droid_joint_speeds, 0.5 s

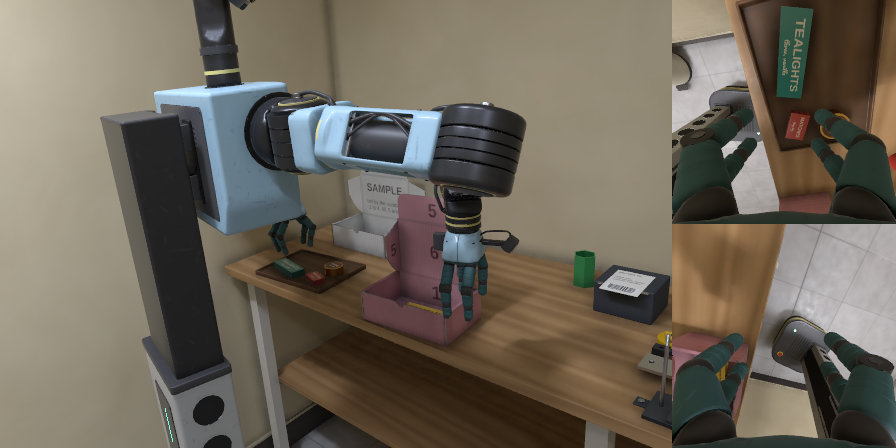R joints 92 80 -117 132 -107 72 24, 332 -286 967, 0 0 -100, -87 -50 0, 84, tips 19 -50 131, 19 50 131, -19 50 131, -19 -50 131. L joints 88 89 -123 126 68 -62 -134, 311 350 911, 0 -1 -100, 100 6 0, 63, tips 19 40 131, 19 -40 131, -19 -39 131, -19 40 131. Torso joints 812. Base. Camera -289 -918 1410, 48 82 -31, 84 -53 -10

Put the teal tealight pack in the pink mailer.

[0.00, 0.00, 0.00, 0.00, 0.00, 0.00, 0.00, 0.25, 0.000, 0.000, 0.000, 0.000, 0.000, 0.000, 0.000, 0.000, 0.000, 0.000, 0.000, 0.000, -0.06, 0.11, 0.07, -0.25, 0.15, 0.07, -0.47, 0.44, 0.000, 0.000, 0.000, 0.000, 0.000, 0.000, 0.000, 0.000, 0.000, 0.000, 0.000, 0.000, 0.000, 0.000, 0.000, 0.000]
